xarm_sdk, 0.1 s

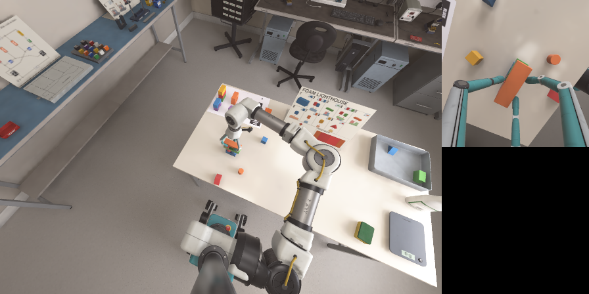R 528 111 136, 0 -1 -100, -100 8 0, 50, tips 0 -34 200, 26 16 200, -26 16 199. Camera 132 19 987, 38 16 -91, 38 -93 0
arm.set_servo_cartesian([527.5, 111.0, 136.5, 179.9, -0.3, -94.7])
arm.set_gripper_position(244)
arm.move_thumb(0.0, -34.0, 199.7)
arm.move_index(25.7, 16.0, 199.6)
arm.move_middle(-25.7, 15.7, 199.3)

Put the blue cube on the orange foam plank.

arm.set_servo_cartesian([527.2, 111.4, 137.1, 179.9, -0.3, -94.7])
arm.set_gripper_position(322)
arm.move_thumb(0.0, -37.8, 199.7)
arm.move_index(32.1, 19.2, 199.6)
arm.move_middle(-32.5, 18.9, 199.3)
